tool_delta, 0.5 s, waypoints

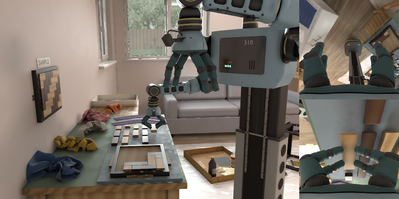R 12 447 1382, 0 100 1, -100 0 -3, 20, tips 19 -18 108, 19 18 108, -19 18 109, -19 -18 109. L 101 95 661, 0 100 0, -66 0 75, 112, tips 19 66 131, 19 -66 131, -19 -66 131, -19 66 131. Camera 491, 0 20 98, 100 2 0

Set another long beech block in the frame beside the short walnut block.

R655570483500501500485t500506496i500490494m500490494r500509494 L501500500500500500500
